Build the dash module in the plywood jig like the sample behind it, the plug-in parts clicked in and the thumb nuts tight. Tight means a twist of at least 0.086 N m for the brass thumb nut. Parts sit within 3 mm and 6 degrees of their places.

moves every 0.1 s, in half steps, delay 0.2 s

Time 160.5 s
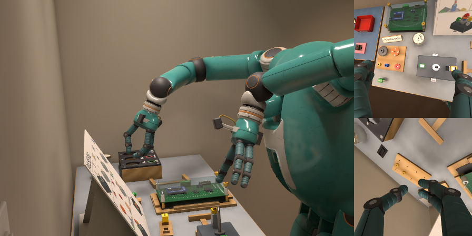C510 R452610724451586490575537445020t500481645i512518647m488518647e517554796 L527596576461587471479522595126t500584640i512417641m488417641e613524559

R477496505
R494498501500500502500
R500500500
hold
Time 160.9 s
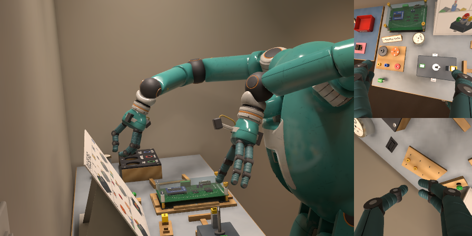C510 R446609725448585490574538444020t500481645i512518647m488518647e516555795 L527596576461588471479522595126t500584640i512417641m488417641e613524559

B501500500
B510500500
B524500499
B535499499
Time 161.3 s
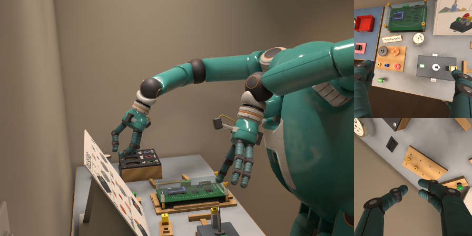C510 R445608725448584489573538444020t500481645i512518647m488518647e515555795 L527596576461587471479522595126t500584640i512417641m488417641e612524559

B536499499
B525500500
hold
hold
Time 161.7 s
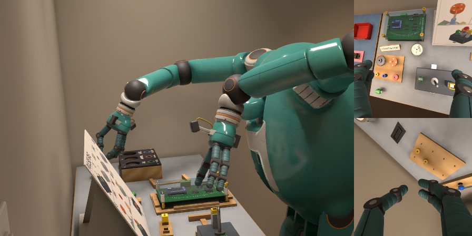C510 R430610724449585490574538444020t500481645i512518647m488518647e502555793 L511597574462588471479522595126t500584640i512417641m488417641e598524557

hold
hold
hold
hold
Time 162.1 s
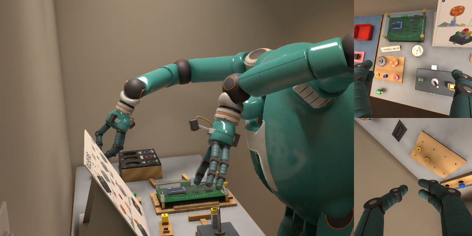C510 R432609724448585490573538444020t500481645i512518647m488518647e502555793 L513596574461588471479522595126t500584640i512417641m488417641e599524557

hold
hold
hold
hold
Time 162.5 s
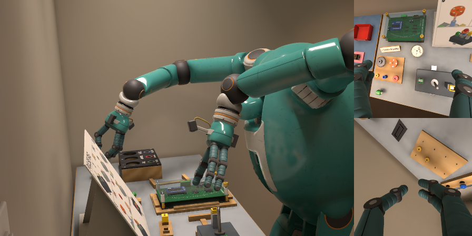C510 R432609724448585490573538444020t500481645i512518647m488518647e502555793 L513596574461587471479522595126t500584640i512417641m488417641e598524557

R500510500501500496500
R500522500501500490500
R498536500505500480500
R496544499506500475500
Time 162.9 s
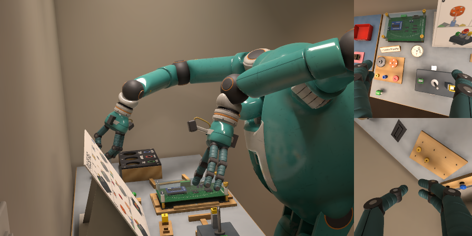C510 R431611724451586490574536444020t500481645i512518647m488518647e501556792 L513596574461587471479522595126t500584640i512417641m488417641e598524557

R494544499506500471500
R496542499506500469500
R496540499508500469500
R496542499508500469500
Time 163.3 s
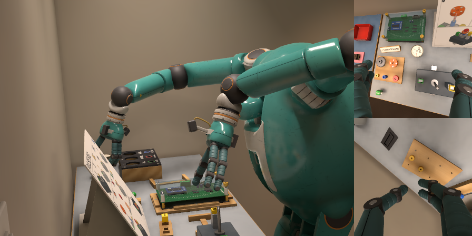C510 R431622724473596495581520445020t500481645i512518647m488518647e497559783 L513596574461588471479522595126t500584640i512417641m488417641e598524557

R494544499506500469500
R496546499506500471500
R498540500505500478500
R498528500504500488500
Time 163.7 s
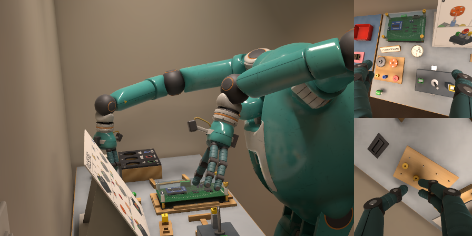C510 R430631724495600500584504446020t500481645i512518647m488518647e493563770 L513596574461588471479522595126t500584640i512417641m488417641e598524557

R498514502501500494500
hold
R500500500
hold
